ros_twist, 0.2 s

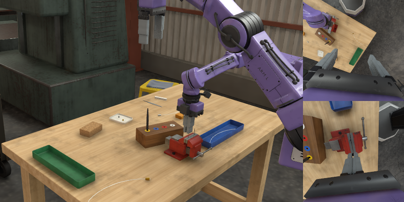R 491 -94 960, 1 0 -100, -96 27 -1, 5. L 569 121 1349, 0 0 -100, 0 100 0, 94. Base. Camera 94 1106 1559, 40 -84 -36, -90 -44 5

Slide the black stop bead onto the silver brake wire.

right_twist: {linear: {x: 0.003, y: -0.001, z: -0.003}, angular: {x: 0.00, y: 0.00, z: 0.00}}
right_gripper: {position: 0.000}
left_twist: {linear: {x: 0.000, y: 0.000, z: 0.000}, angular: {x: 0.00, y: 0.00, z: 0.00}}
left_gripper: {position: 0.094}
cmd_vel: {linear: {x: 0.000, y: 0.000}, angular: {z: 0.00}}
